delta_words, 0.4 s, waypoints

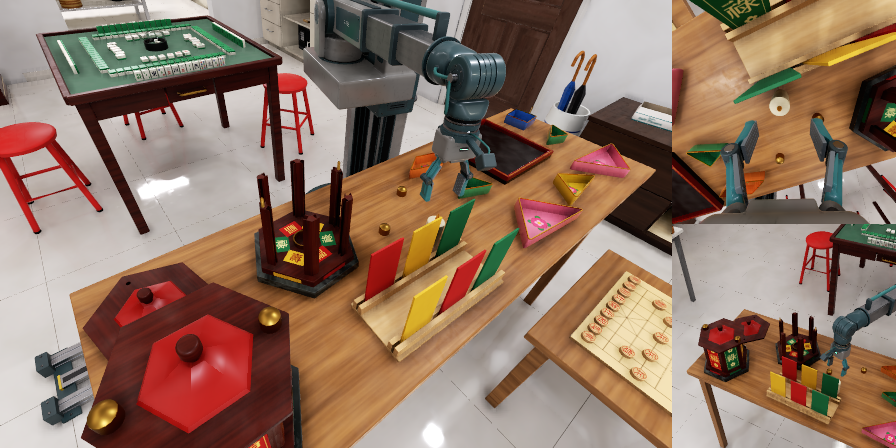R 242 424 551, 2 100 -7, -96 0 -28, 66. Base. Camera 577, 3 69 72, 100 -5 0

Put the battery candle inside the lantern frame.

R right 7 down 46 away 3 tipnear 1 ccw 20 tipright 1 B500500500
